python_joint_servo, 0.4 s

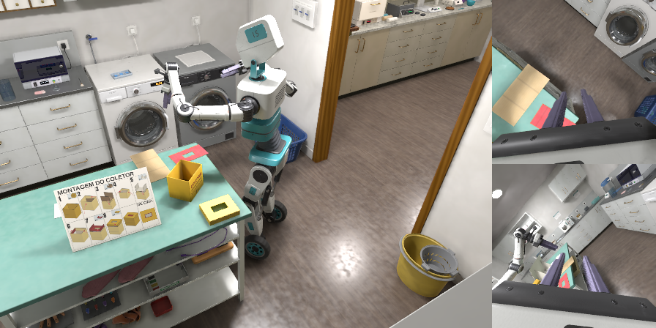R joints -17 48 42 128 -66 61 14, 415 -271 300, 63 76 -16, 38 -49 -79, 44. L joints 92 34 -64 85 -102 103 58, 578 185 270, 29 -6 -95, 16 -98 11, 36. Torso joints 390. Base. Camera -607 1837 1348, 30 -73 -61, -92 -38 1
right.servo_j([-0.298, 0.834, 0.735, 2.235, -1.144, 1.069, 0.249])
right.gripper.move(0.044)
left.servo_j([1.605, 0.586, -1.125, 1.477, -1.783, 1.793, 1.007])
left.gripper.move(0.036)
torso.move(0.390)
base.move(0.000, 0.000, 0.000)

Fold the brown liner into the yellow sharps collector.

right.servo_j([-0.300, 0.833, 0.736, 2.240, -1.147, 1.068, 0.252])
left.servo_j([1.605, 0.587, -1.124, 1.477, -1.783, 1.793, 1.005])
base.move(0.000, 0.000, 0.234)
